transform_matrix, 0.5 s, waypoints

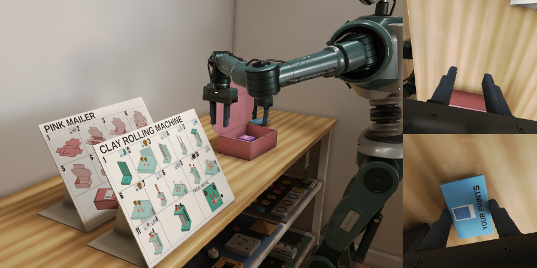R 560 -381 30, 1 0 -100, -94 34 -1, 57. L 463 262 183, -1 0 -100, 99 -13 -1, 40. Base. Camera -145 1510 570, 46 -84 -30, -88 -48 2
right matrix: -0.338 -0.941 0.008 0.560 -0.941 0.338 -0.005 -0.381 0.002 -0.009 -1.000 0.030; gripper: 0.057
left matrix: 0.126 0.992 -0.006 0.463 0.992 -0.126 -0.002 0.262 -0.003 -0.006 -1.000 0.183; gripper: 0.040
base: 0.000 0.000 0.000

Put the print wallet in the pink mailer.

right matrix: -0.237 -0.972 0.012 0.463 -0.972 0.237 -0.001 -0.239 -0.002 -0.011 -1.000 0.125; gripper: 0.055
